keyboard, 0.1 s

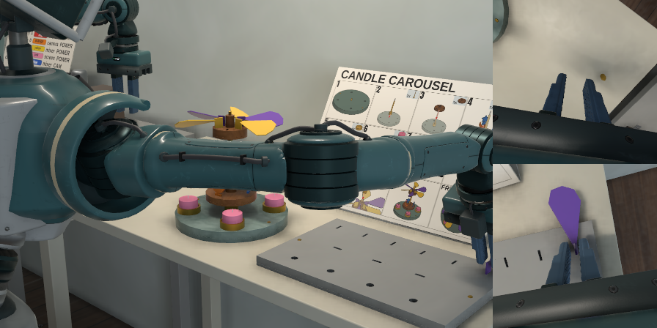R 376 469 1022, 25 93 27, 73 0 -69, 14. L -261 320 1488, 0 100 0, -89 0 46, 25. Base. Camera 496, 0 29 96, 100 1 0

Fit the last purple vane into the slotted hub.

R> x14
